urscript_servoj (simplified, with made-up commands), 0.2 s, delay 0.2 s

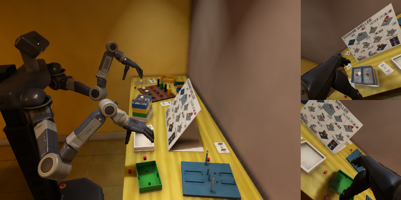R joints 67 72 -57 98 60 -86 18, 525 -359 194, 5 0 -100, 100 -2 5, 96, tips 15 -12 123, 21 106 124, 4 106 125, -13 107 122, -28 104 102. L joints -28 83 24 80 -38 -116 -15, 569 128 327, 0 0 -100, -100 0 0, 96, tips 15 12 123, 21 -106 124, 4 -106 125, -12 -107 122, -28 -104 102. Torso joints 564. Base. Camera 429 -1104 795, 18 87 -46, 98 -21 -2
right: servoj([1.1658, 1.2622, -0.9862, 1.7123, 1.0509, -1.5073, 0.3150])
right: rq_move(0)
right: set_thumb([0.015, -0.012, 0.123])
right: set_index([0.021, 0.106, 0.124])
right: set_middle([0.004, 0.106, 0.125])
right: set_ring([-0.013, 0.107, 0.122])
right: set_little([-0.028, 0.104, 0.102])
left: servoj([-0.4835, 1.4442, 0.4240, 1.4031, -0.6608, -2.0178, -0.2581])
left: rq_move(0)
left: set_thumb([0.015, 0.012, 0.123])
left: set_index([0.021, -0.106, 0.124])
left: set_middle([0.004, -0.106, 0.125])
left: set_ring([-0.012, -0.107, 0.122])
left: set_little([-0.028, -0.104, 0.102])
set_torso([0.564])
set_base([0.000, 0.000, 0.0000])

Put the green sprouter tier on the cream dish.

right: servoj([1.2639, 1.0612, -1.0905, 1.6166, 0.9295, -1.2540, 0.1237])
left: servoj([-0.4830, 1.4431, 0.4247, 1.4034, -0.6603, -2.0172, -0.2585])
